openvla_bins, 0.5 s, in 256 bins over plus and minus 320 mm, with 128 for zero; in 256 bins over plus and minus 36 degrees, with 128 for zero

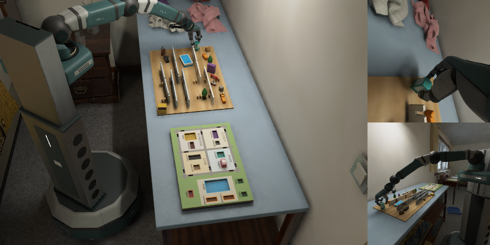R 73 -463 2046, 17 76 62, 57 -59 57, 21, tips 15 22 124, 15 72 125, 7 43 74. Base. Camera 1214, 0 -69 -72

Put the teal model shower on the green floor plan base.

128 128 128 128 128 128 30 128 130 128 128 127 128 128 128 128 128 128 128
